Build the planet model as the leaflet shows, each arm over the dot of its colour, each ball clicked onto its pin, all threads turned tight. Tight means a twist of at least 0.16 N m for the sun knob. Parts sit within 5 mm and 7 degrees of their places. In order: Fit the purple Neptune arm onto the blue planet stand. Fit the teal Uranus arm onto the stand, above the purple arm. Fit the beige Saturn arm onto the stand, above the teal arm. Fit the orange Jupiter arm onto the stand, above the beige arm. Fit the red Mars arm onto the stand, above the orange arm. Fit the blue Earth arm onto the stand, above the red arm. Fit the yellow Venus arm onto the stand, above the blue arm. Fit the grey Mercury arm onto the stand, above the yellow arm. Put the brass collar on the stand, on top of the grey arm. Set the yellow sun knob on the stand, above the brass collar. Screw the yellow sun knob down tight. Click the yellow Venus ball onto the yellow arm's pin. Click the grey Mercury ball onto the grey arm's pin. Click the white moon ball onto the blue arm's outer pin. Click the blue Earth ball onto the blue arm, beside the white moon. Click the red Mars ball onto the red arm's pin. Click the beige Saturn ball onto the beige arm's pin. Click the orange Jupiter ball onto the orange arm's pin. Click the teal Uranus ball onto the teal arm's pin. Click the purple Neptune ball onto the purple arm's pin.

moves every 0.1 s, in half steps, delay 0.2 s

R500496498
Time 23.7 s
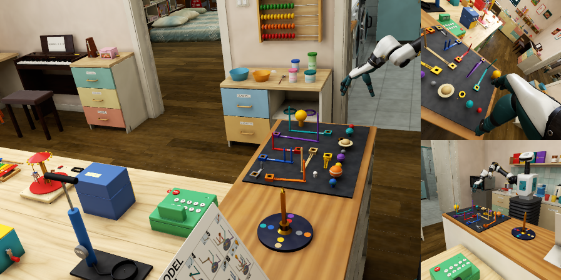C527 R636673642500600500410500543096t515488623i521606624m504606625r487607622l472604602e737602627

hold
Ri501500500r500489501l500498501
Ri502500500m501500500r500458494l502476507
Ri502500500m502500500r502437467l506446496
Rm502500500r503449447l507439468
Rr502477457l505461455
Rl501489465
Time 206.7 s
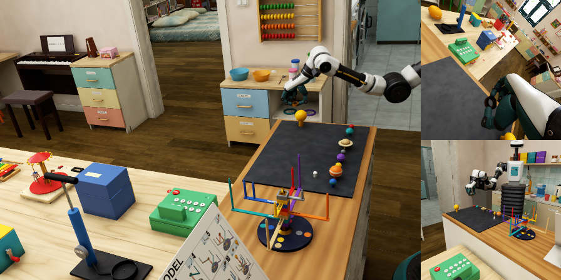C527 R567672627500600501402500519016t517522607i518561608m506545565r490542558l478541553e661657610

R504496499
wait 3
B501501503
B504504513
R503496496 B508508528
B511512542
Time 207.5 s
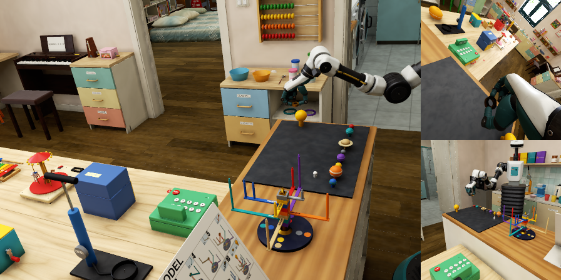C527 R566672626500600500402500518016t517522607i518561608m506545565r490542558l478541553e661658610

B514516554
B517519562
R501496496 B519521569
B519522573
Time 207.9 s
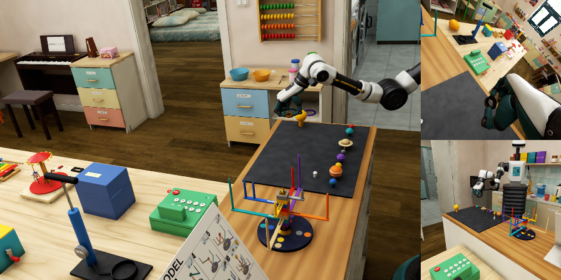C527 R554672596500600500400500505016t517522607i518561608m506545565r490542558l478541553e652658596

B519523573
B519522570
B517519564
B514516556
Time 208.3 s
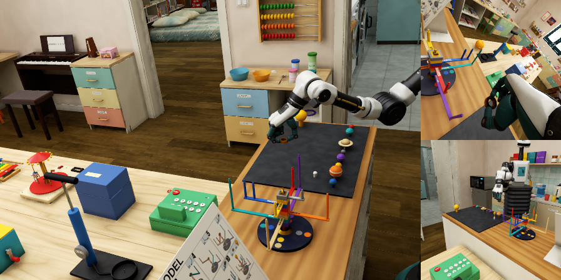C527 R541672540500600501402500481016t517522607i518561608m506545565r490542558l478541553e636658560

B512513544
B508509530
B504505516
hold
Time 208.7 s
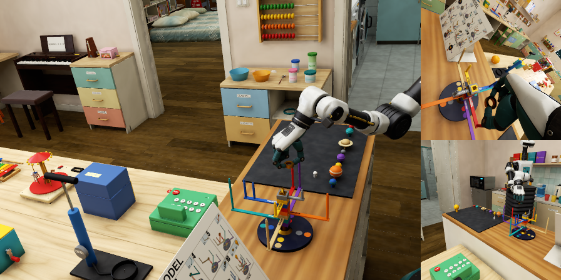C527 R541672507500600501405500468016t517522607i518561608m506545565r490542558l478541553e631658541

hold
hold
hold
Ri500496499l500501499
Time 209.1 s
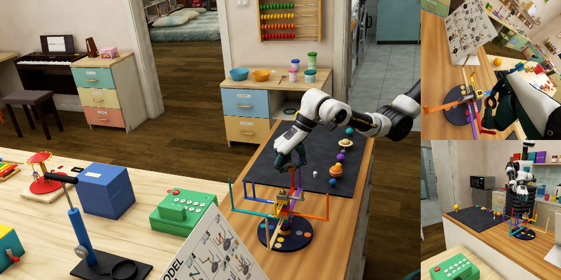C527 R541671506500600500406500467016t517522607i518561608m506545565r490542558l478541553e631658540

hold
hold
Rt499503498i501494498
hold
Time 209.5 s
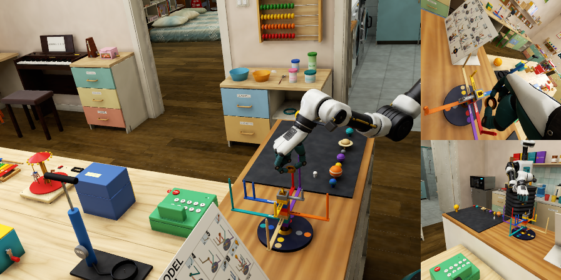C527 R541672506500600501406500467015t517522607i518561609m506545565r490542558l478541552e631657539

hold
R502496498
R494498491t500501499i501495498
R483500481m500500501r500500501l501499501
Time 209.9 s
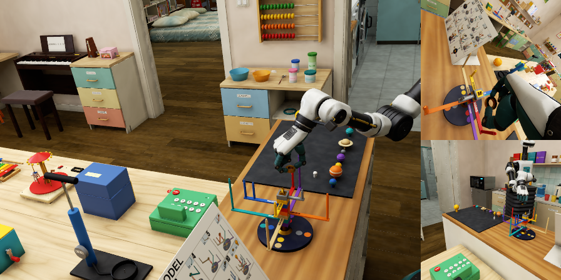C527 R541672506500600500406500467015t516523606i518561609m506545565r490542558l478542552e631658540

R472512473m500499502r500500502l501499502
R467524470
R477526480m500500502
R492520490
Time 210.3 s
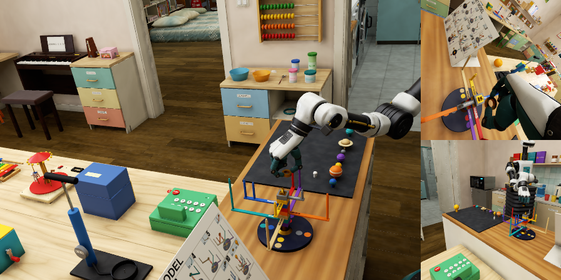C527 R537674502500600500406500467015t517522607i518561609m506544566r490542559l479541554e629654537

R500510498
R504502499498500500500
hold
hold
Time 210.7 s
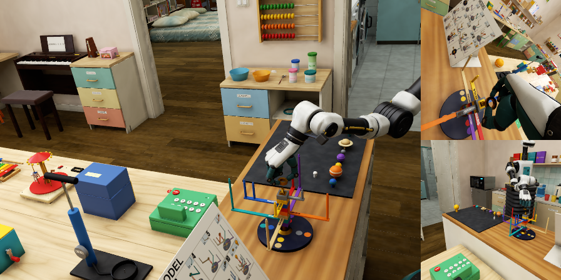C527 R534678500500600500406500467015t517522607i518561609m506544568r490542560l479541554e629652535

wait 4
R502498498
R500500498500500498500
R501502496501500494500
R501502496501500492500
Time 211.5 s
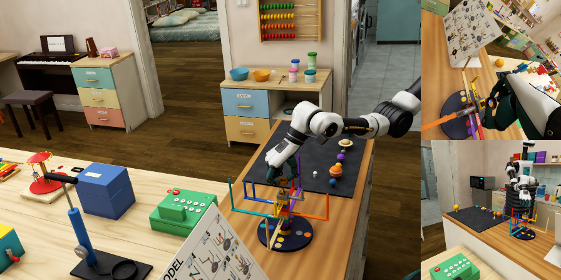C527 R534679500501600500406501467015t517522607i518561609m506544568r490542560l479541554e628651535

R501506496501500492500
R501512496501500494500
R503516496
R502518498
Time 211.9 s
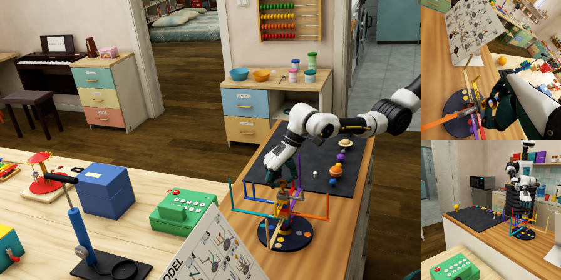C527 R533680499506600501406506467015t517522607i518561609m506544568r490542560l479541554e627649534

R504520499
R502520500
R504514499
R502508500
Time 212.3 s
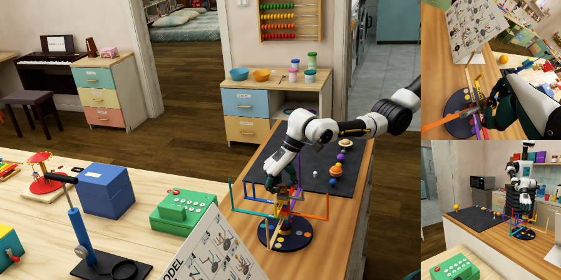C527 R533685499507600501406506467015t517522607i518561609m506544568r490542560l479541554e627649534

R504502499
hold
hold
hold
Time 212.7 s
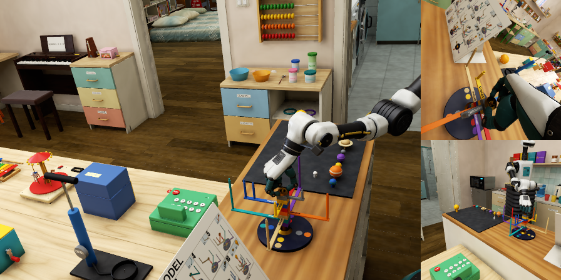C527 R533687499506600501406506467015t517522607i518561609m506544568r490542560l479541554e627649534

Rt500501499i501496498r500500501
Rt500501500i500499500r500500501
R504494501t500499500i500501500r500500499
R504492501t499496500i499503500r500500499
Rt498494500i499505499
R502492500t499493502i498515499m500499503r500500502l500500502
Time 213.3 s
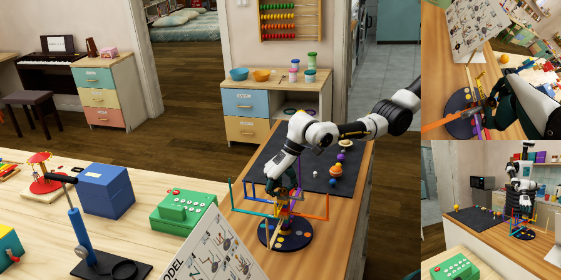C527 R533687499507600501406506467016t517522607i518561610m506544568r490542560l479541554e627649534

R502482500t501499500i499512499m500499505l500499504
R502466500t501502499m500500505
R504440501i500501499r500500502l501499503
R508420503500498502500m500500502r500500502l500500502
